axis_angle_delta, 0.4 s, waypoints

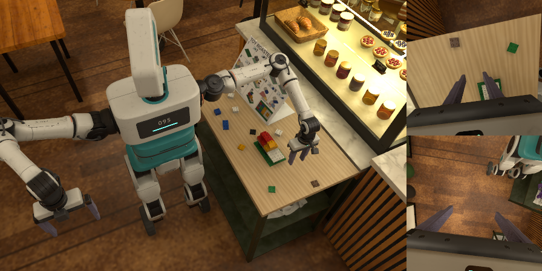R 366 -392 1150, 0 0 -100, 0 100 0, 128. L 323 553 868, -1 -1 -100, -4 -100 1, 52. Base. Camera 903 -153 2146, -56 23 -80, 40 92 -2

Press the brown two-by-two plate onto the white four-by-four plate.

right position: 0.0 0.0 0.0
left position: 11.8 4.7 -1.9; rotation: 0.10 -0.16 -0.98 3.3
